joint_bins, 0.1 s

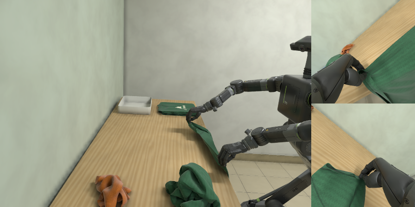R joints 72 44 -90 95 17 -52 79, 614 -203 91, 34 0 -94, 94 0 34, 0, tips 10 57 117, 20 50 123, 3 63 128, -13 51 122, -28 53 109. L joints 90 62 -121 116 11 -49 97, 489 278 63, 25 0 -97, -97 0 -25, 0, tips 15 -45 122, 16 -61 125, 4 -60 126, -13 -53 121, -27 -55 109. Torso joints 313. Base. Camera 817 1340 678, 3 -96 -29, -100 -5 5

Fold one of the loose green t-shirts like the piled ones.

128 128 128 128 128 128 128 0 128 128 128 128 128 128 128 128 128 128 128 128 128 128 128 128 128 128 128 128 128 128 0 128 128 128 128 128 128 128 128 128 128 128 128 128 128 128 128 128 128 128
